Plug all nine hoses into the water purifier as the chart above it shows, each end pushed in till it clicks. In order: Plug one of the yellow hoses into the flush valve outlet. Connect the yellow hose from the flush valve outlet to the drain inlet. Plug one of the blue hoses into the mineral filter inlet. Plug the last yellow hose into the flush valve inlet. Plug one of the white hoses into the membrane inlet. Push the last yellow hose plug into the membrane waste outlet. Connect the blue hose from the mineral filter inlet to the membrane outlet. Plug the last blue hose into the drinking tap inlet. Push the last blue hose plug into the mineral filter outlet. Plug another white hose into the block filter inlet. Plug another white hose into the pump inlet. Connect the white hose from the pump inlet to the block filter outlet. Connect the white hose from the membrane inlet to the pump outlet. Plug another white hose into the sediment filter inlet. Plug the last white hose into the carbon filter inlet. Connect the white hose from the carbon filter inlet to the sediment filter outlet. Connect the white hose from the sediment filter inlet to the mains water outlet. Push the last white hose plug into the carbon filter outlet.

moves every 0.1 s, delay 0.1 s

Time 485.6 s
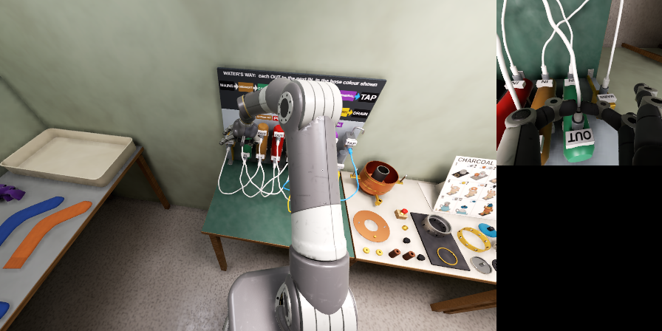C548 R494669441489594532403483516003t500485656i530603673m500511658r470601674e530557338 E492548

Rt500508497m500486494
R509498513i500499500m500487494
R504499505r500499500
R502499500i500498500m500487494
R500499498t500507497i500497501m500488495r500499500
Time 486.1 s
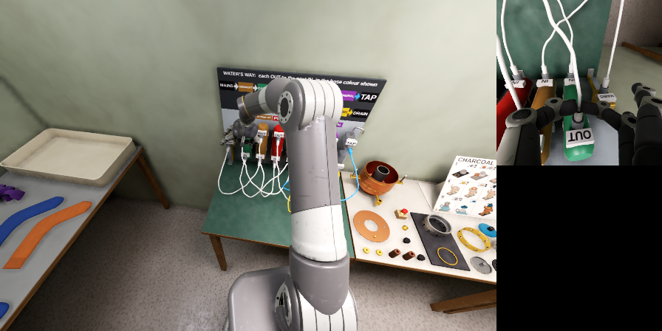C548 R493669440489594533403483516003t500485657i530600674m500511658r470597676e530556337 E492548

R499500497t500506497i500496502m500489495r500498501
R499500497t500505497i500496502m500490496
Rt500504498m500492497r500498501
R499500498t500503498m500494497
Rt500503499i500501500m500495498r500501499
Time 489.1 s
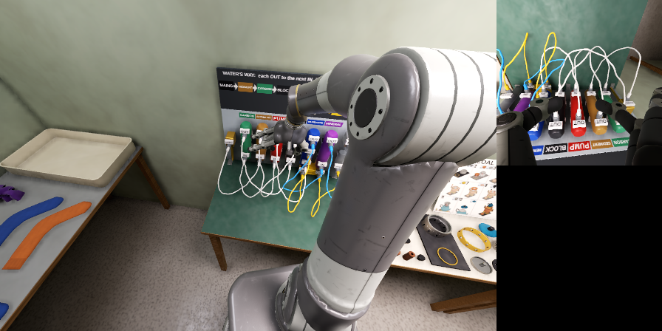C548 R536642395493596527402489516055t500459664i530625657m500538666r470625657e540529292 E492548

R522494483
R512497491
R507499495
hold
R501499499
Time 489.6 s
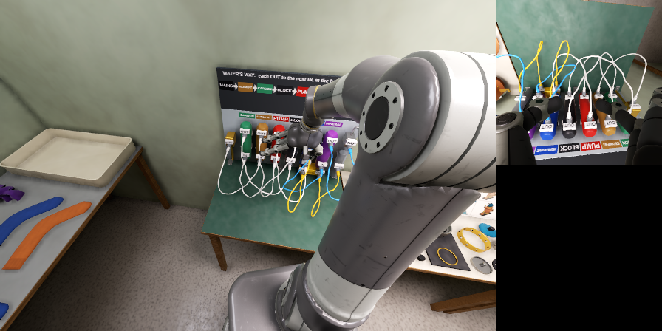C548 R545640388494596526402489517055t500459664i530625657m500538666r470625657e540527284 E492548

hold
hold
hold
hold
hold
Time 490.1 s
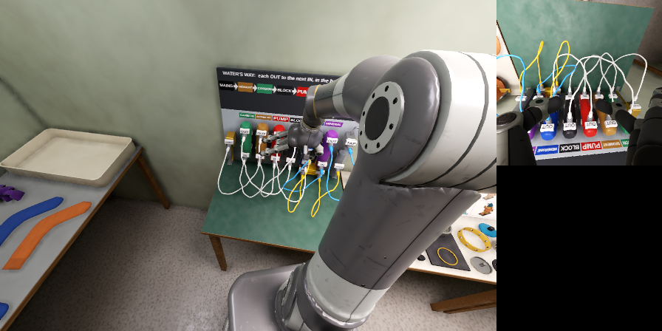C548 R545639388494597525402490517055t500459664i530625657m500538666r470625657e540527284 E492548

hold
hold
hold
hold
hold
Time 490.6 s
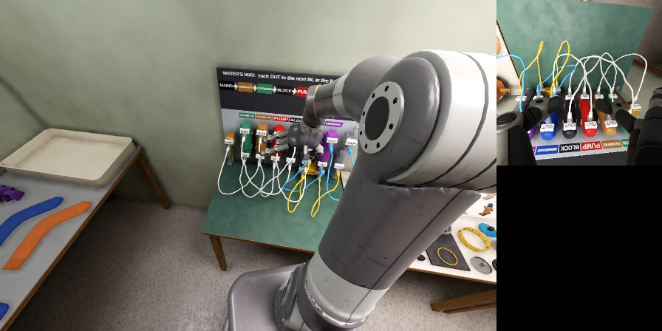C548 R545639388494597525402490517055t500459664i530625657m500538666r470625657e540527284 E492548

done
